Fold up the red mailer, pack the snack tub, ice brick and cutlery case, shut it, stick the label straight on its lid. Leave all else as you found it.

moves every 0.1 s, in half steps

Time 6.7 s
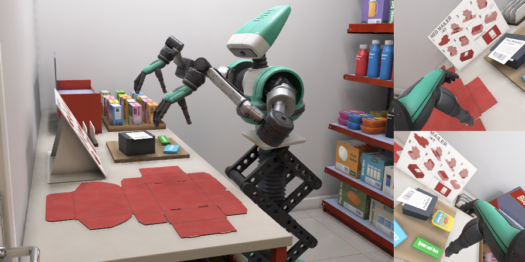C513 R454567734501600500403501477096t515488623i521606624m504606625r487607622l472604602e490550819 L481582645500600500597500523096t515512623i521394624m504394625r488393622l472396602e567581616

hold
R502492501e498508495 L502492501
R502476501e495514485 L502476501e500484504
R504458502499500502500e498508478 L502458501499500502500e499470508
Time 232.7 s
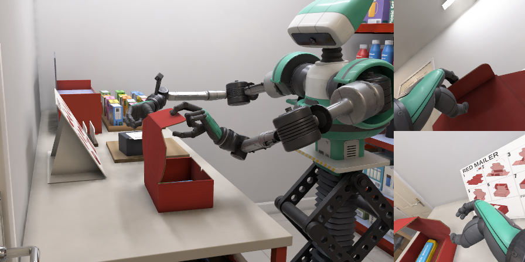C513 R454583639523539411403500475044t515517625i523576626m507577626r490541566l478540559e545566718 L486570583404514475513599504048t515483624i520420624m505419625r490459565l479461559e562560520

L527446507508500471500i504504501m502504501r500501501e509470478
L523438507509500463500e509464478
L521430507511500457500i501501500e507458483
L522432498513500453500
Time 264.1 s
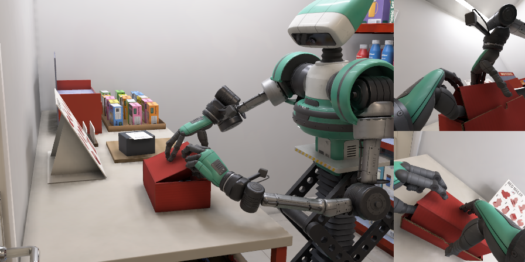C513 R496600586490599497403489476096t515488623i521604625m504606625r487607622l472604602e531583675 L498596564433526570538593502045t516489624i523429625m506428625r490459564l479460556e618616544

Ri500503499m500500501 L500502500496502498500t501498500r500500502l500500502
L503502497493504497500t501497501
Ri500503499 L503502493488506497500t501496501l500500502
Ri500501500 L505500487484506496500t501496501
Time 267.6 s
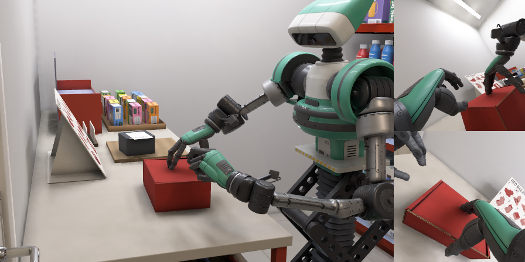C513 R498606587489599497404488475096t515488623i521606624m504607625r487607622l472604602e533585677 L502594545439539569541590485036t515479625i523428625m506428625r490459566l478460559e618610527

hold
Rm501496501
hold
hold
hold
Rm502495502
hold
hold
hold
Rm501495501
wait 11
R502476501 L497492490500494485500
R501446507 L495484481500488468500
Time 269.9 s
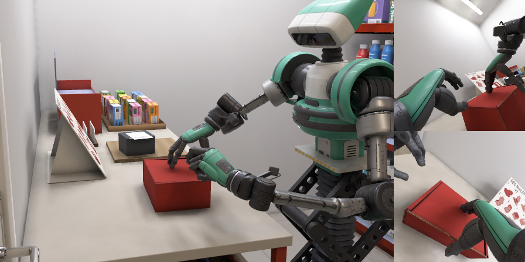C513 R498603587489599497404489475096t515488623i521606624m505603626r487607622l472604602e533585676 L502593543440544567548587486036t515479625i523428625m506428625r490459566l478460559e619609526

R501426535502500496500m499500500e484470517 L492476473500482452500e530438406
R503430566502500494500m499503499 L491472470502480442500e525404381
R503440594500500494500m499504499 L491468470501478440500e510374375
R503454609500500494500 L489468474499478439500e492366393
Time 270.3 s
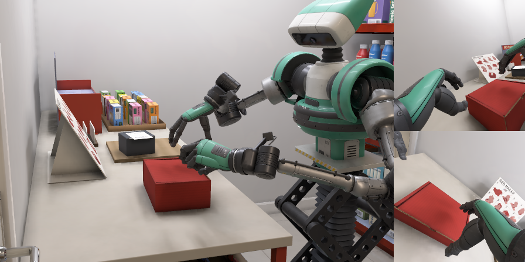C513 R498590601492600498403492475096t515488623i521606624m504606625r487607622l472604602e531580684 L500588537454566560580560495036t515479625i523428625m506428625r490459566l478460559e623591504

R502464617503500493500 L488468478492484445500e470386425
R502466616503500493500 L486470481483494452500
R502468607503500493500 L489474495470516473500
R504470597503500493500 L493480512460536492500
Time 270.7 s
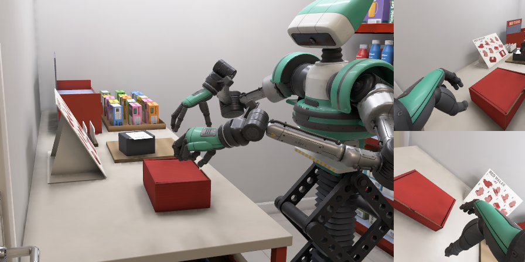C513 R499583624497600499403497475096t515488623i521606624m504606625r487607622l472604602e538575704 L498583535475584548592536485036t515479625i523428625m506428625r490459566l478460559e614575494

R504476580 L496484526455546503500
R503480562502500496500 L495484528456548506500
R501488535502500496500 L496484526458548507500
R499496513 L496486524463544506500
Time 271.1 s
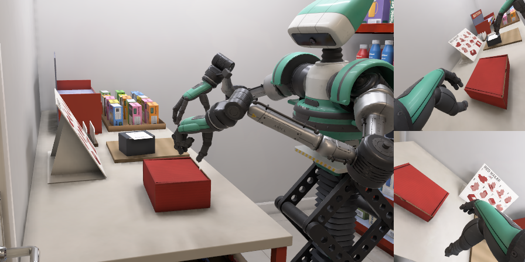C513 R500580635500600500403500475096t515488623i521606624m504606625r487607622l472604602e544571714 L498581539483594529581530450036t515479625i523428625m506428625r490459566l478460559e601574496

L496488520468536504500
L498492514475526503500
L501494509486516503500
L502498505496506500500
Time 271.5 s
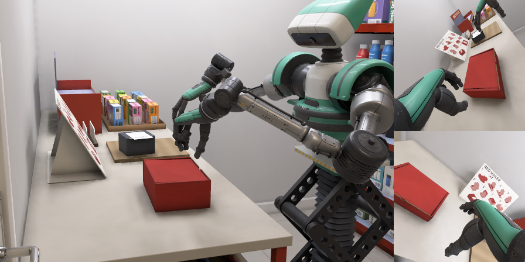C513 R500580635500600500403500475096t515488623i521606624m504606625r487607622l472604602e544571714 L498579541485598515568521430036t515479625i523428625m506428625r490459566l478460559e593572498

hold
hold
hold
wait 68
B500499500
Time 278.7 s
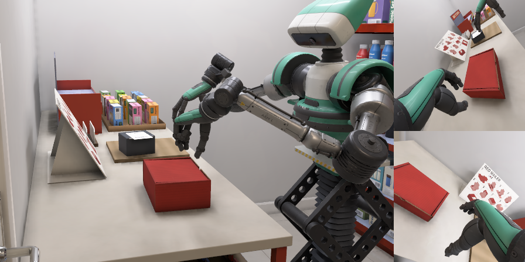C513 R500580635500600500403500475096t515488623i521606624m504606625r487607622l472604602e544571714 L498579541486598515568521430036t515479625i523428625m506428625r490459566l478460559e593572498

B498493502
B496481506
L500498504 B493469510
B491461512
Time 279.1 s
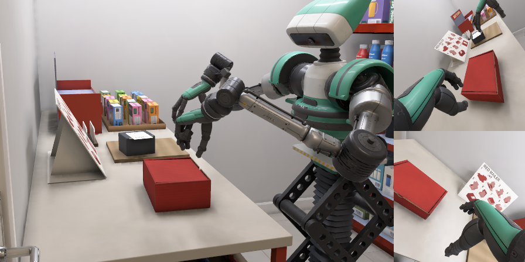C513 R499580641500600501404500473096t515488623i521606624m504606625r487607622l472604602e542571720 L499580547485598515570521431036t515479625i523428625m506428625r490459566l478460559e594572505

B490457513
B491458513
B492463512
B494473509
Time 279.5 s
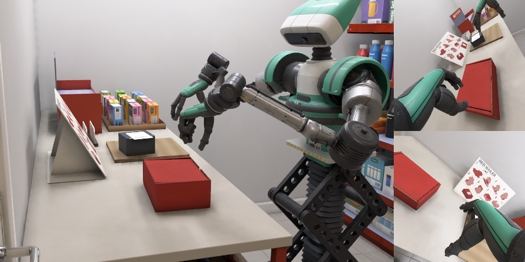C513 R497580656500600500405500470096t515488623i521606624m504606625r487607622l472604602e537571735 L501579562485598514572520434036t515479625i523428625m506428625r490459566l478460559e598572522

B497486505
hold
hold
hold
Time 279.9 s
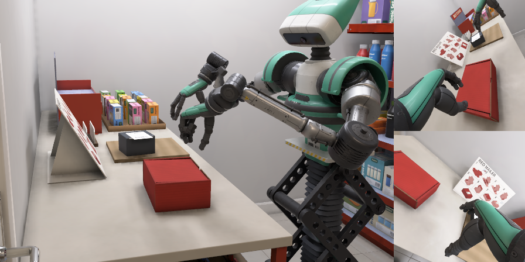C513 R497580656500600500405500469096t515488623i521606624m504606625r487607622l472604602e536571738 L501580562485598514572521434036t515479625i523428625m506428625r490459566l478460559e598572525

hold
hold
hold
hold
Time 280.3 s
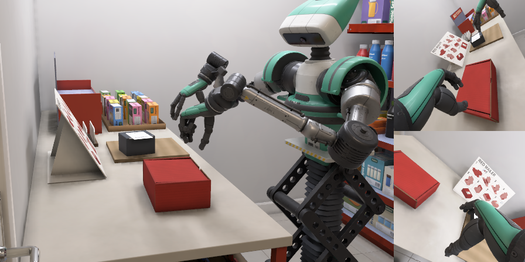C513 R497580657500600500405500469096t515488623i521606624m504606625r487607622l472604602e536571738 L501579563485598514572521434036t515479625i523428625m506428625r490459566l478460559e598572525

hold
hold
hold
hold
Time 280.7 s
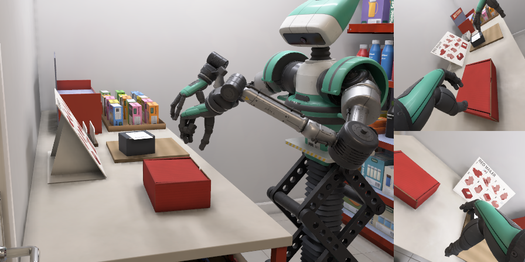C513 R497580656500600500405500469096t515488623i521606624m504606625r487607622l472604602e536571738 L501579562485598514572521434036t515479625i523428625m506428625r490459566l478460559e599572525

hold
hold
Rm500497500
Ri498500500m500480497r500487501l500497502
Ri496500500m501452483r500460494l501478507
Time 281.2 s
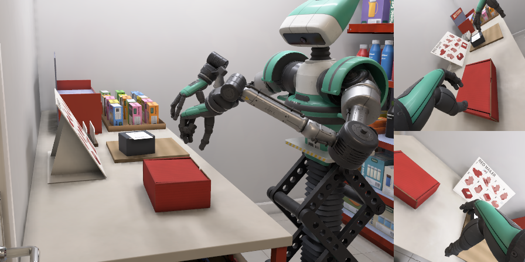C513 R497580656500600500405500469096t515488623i520606624m504599625r487603622l472604602e536571738 L501579562485598514572521434036t515479625i523428625m506428625r490459566l478460559e598572525

Ri495500499m502445459r502440468l506444495
Rm502464456r503451451l508440466
Rm501487470r502478455l505464454
Rr501496476l501492466
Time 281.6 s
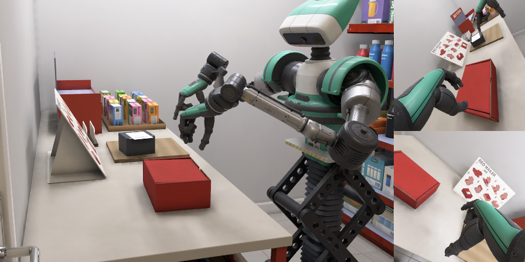C513 R497580656500600500405500469072t515488623i516606623m506544578r490540575l479538574e536571738 L501579562485598514572521434036t515479625i523428625m506428625r490459566l478460559e598572525

Rm500499496l500500488
Rl501500498
Rl501500498
Rl500501497
Rt500502501i500498501
